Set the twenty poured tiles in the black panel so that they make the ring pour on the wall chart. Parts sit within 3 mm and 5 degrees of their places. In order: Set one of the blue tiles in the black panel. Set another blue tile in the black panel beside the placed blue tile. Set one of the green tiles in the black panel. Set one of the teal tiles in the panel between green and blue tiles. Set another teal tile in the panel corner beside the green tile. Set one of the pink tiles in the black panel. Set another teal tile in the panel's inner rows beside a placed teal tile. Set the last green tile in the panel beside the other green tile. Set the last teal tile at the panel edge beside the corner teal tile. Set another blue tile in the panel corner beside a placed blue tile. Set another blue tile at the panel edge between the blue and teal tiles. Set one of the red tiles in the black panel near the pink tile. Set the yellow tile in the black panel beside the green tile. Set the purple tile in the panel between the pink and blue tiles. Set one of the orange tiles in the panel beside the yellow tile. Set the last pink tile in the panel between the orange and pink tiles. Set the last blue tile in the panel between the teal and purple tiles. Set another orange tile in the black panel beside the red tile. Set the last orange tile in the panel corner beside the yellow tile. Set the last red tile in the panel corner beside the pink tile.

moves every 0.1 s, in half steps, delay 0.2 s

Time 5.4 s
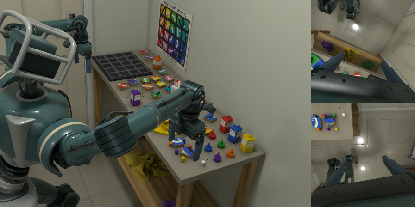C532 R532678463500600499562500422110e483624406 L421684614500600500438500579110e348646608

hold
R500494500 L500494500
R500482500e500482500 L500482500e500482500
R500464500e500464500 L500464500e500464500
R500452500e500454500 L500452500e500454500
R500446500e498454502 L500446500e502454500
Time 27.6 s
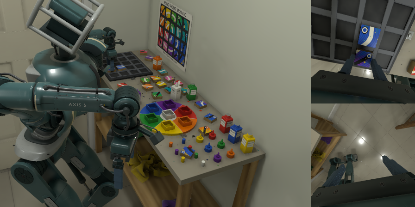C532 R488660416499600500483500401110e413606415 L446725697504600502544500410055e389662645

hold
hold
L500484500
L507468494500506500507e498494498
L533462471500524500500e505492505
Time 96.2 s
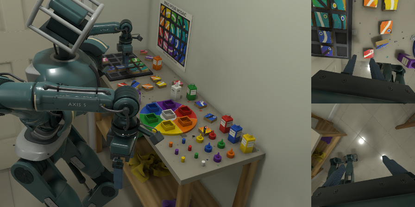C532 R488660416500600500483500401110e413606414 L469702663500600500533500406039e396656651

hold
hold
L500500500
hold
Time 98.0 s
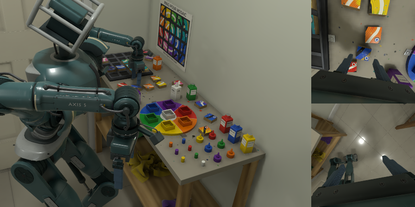C532 R488660416500600500483500401110e413605414 L486720652500600500542500409060e411655659

hold
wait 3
L500518500
L500538500500502500500
L500542500
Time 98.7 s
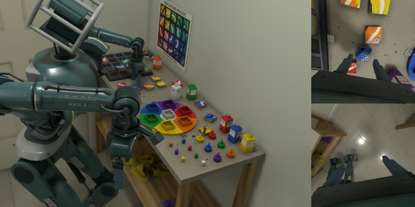C532 R488660416500600500483500401110e413605414 L486720652500600500541500409060e412655659

L500532500e507506503
L500520500
L500510500500500500480
hold
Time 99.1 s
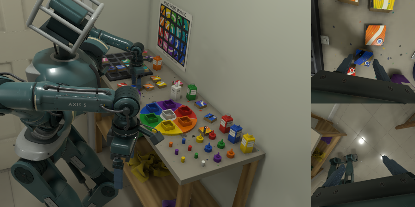C532 R488660416499600500483500401110e413606414 L486728652500600500541500409060e413656659

hold
L500500500
hold
hold
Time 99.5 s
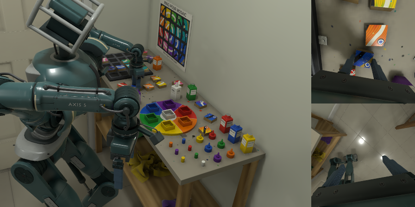C532 R488660416500600500483500401110e413606414 L486729652500600500541500409047e413656659

L500500500500500500492
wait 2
L500486500
L497468505
L479450519500498500500
L459440537e448498478
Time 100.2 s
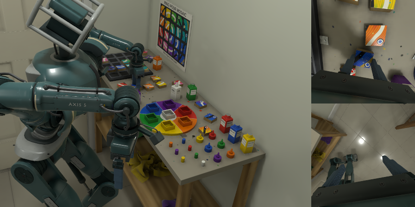C532 R488660416499600500483500401110e413606414 L485726652500600500541500409047e412655659

L435450561500498500500e432502467
L420468576500498500500e429500462
L411484584500496502500e435494461
L409496584e448494464
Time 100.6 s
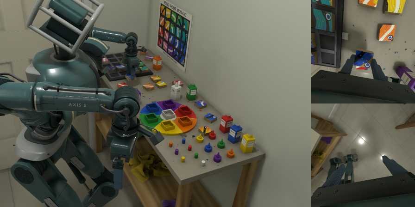C532 R488660416499600500483500401110e413606414 L473716664500600500542500409047e398655653

L418506576e459498470
L433512561502498500500e471504478
L455518540
L476520521
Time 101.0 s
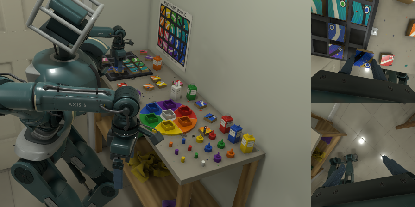C532 R488660416500600500483500401110e413605414 L456716680500600500544500410047e389655646

L489512508500500502500
hold
hold
hold
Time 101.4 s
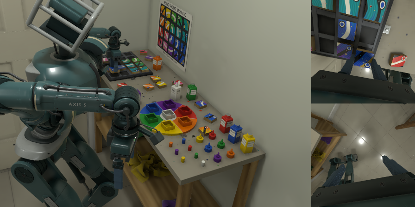C532 R488660416500600500483500401110e413605414 L452719683500600500544500410047e388655645

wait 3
L502512502
L502526502
L500528500
L500524500
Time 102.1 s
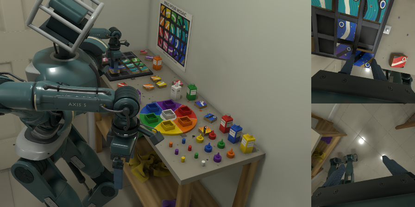C532 R488660416500600500483500401110e413605414 L453722683500600500544500410047e389656645

L500520500
L500514500
L500508500
L500508500500500500510
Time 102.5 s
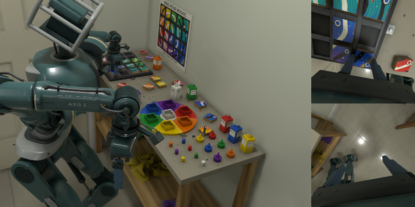C532 R488660416500600500483500401110e413605414 L452725683500600500544500410047e389657646

L500502500500500500506
hold
hold
hold
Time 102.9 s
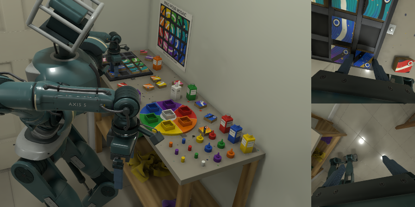C532 R488660416500600500483500401110e413605414 L453726683500600500544500410053e389657646

hold
L500484500e498502498
L505466497500502500507
L525446483500516500500
L550434465500532500500
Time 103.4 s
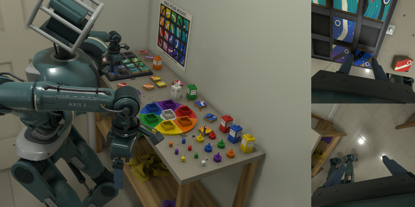C532 R488660416499600500483500401110e413606414 L453723682500600500544500410053e389657645

L574440446498546500500e534486526
L592450434498556500500e555496538
L601462428500562500500e568500543
L603472425500564500500e576496543
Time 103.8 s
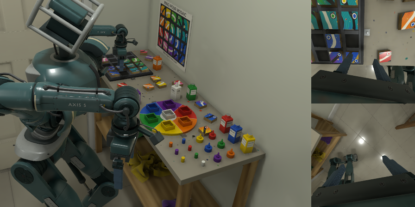C532 R488660416499600500483500401110e413606414 L467710672500600500513500401060e396653651

L603478423498564500500e589500543
L603480423498564500500e602506540
L603484425500564500500e607504533
L603488425500564498500e617506524
